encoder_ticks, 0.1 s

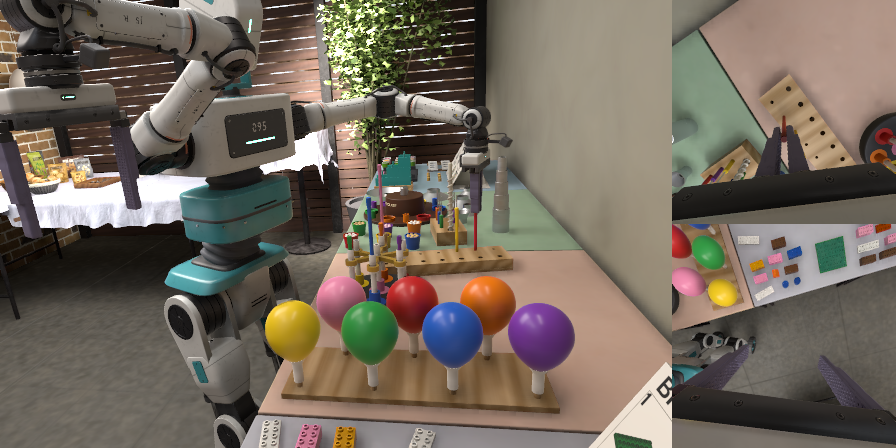R joints 123 -7 83 96 56 96 87, 311 -520 409, 0 0 -100, 0 -100 0, 128. L joints 103 60 -115 70 -79 79 11, 513 482 169, 0 0 -100, 6 -100 0, 10. Torso joints 387. Base. Camera 946 -825 550, -56 78 -29, 82 56 -8
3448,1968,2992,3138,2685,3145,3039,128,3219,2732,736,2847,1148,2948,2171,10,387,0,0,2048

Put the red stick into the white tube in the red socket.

3448,1968,2992,3138,2685,3145,3039,128,3246,2736,745,2854,1146,2984,2176,0,387,0,0,2048
